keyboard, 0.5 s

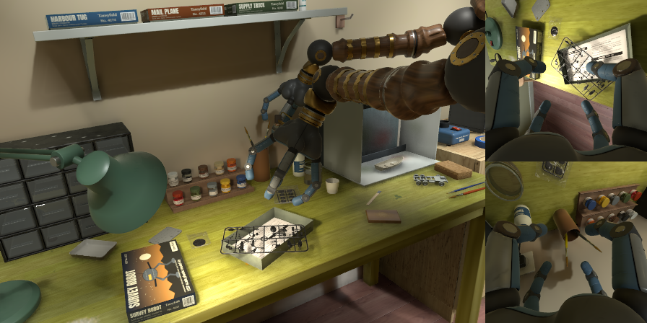R 109 357 1291, -46 87 19, -79 -50 34, 104, tips 0 -62 179, 62 0 179, 0 62 179, -62 0 179. L 49 391 849, -51 86 -8, 21 22 95, 109, tips 0 65 179, 64 0 178, 0 -64 179, -64 0 179. Camera 574, -3 35 94, 100 8 0

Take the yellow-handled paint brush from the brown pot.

R> a5 f6 w5 i1 e1 x25 thumb 0 15 0 index -14 0 0 middle 0 -14 0 ring 13 0 0 L> s1 x25 thumb 0 -14 0 index -14 0 0 middle 0 14 0 ring 13 0 0
